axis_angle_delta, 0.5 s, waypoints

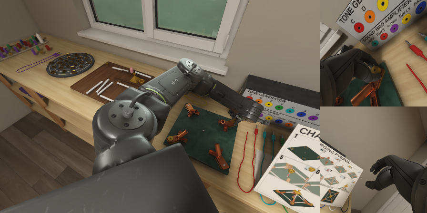R 511 -289 372, 58 27 -76, 69 32 64, 28, tips 13 19 105, 20 59 105, 5 60 105, -8 34 55, -18 33 50. L 602 325 43, 0 0 -100, -65 -76 0, 20, tips 13 -22 105, 20 -54 105, 5 -56 106, -8 -34 55, -18 -33 50. Base. Head 68 48. Camera 84 73 629, 25 62 -74, 93 -37 0

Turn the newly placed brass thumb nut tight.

right position: 0.0 0.0 0.0; thumb: 0.0 0.0 0.0; index: 0.0 -0.1 0.0; ring: 0.0 0.0 -0.1; little: 0.0 0.0 0.0
left position: -0.1 0.1 -0.1; rotation: 0.01 0.00 -1.00 16.4; gripper: 0.1; thumb: 0.4 -2.8 -1.3; index: -0.3 1.7 -0.7; middle: -0.1 1.6 -0.9; ring: 0.0 0.0 -0.3; little: 0.1 0.0 -0.3
base: 0.0 0.0 0.0
head: -0.2 0.0
